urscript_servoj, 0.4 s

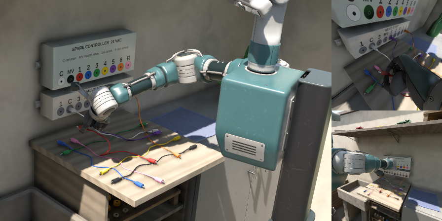R joints 79 25 -99 88 38 -96 157, 646 -106 80, 46 8 -88, 18 -98 0, 0, tips 18 36 106, 19 58 108, 6 45 63, -10 43 56, -22 42 51. Torso joints 728. Base. Camera -290 1286 864, 39 -84 -38, -89 -45 9
servoj([1.3762, 0.4394, -1.7199, 1.5342, 0.6713, -1.6691, 2.7338])
rq_move(254)
set_thumb([0.018, 0.036, 0.106])
set_index([0.019, 0.058, 0.108])
set_middle([0.006, 0.045, 0.063])
set_ring([-0.010, 0.043, 0.056])
set_little([-0.022, 0.042, 0.051])
set_torso([0.728])
set_base([0.000, 0.000, 0.0000])

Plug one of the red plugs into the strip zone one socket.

servoj([1.3430, 0.6744, -1.8693, 1.8768, 0.4304, -1.3138, 2.5449])
rq_move(255)
set_thumb([0.020, 0.056, 0.093])
set_index([0.022, 0.040, 0.096])
set_little([-0.021, 0.041, 0.051])
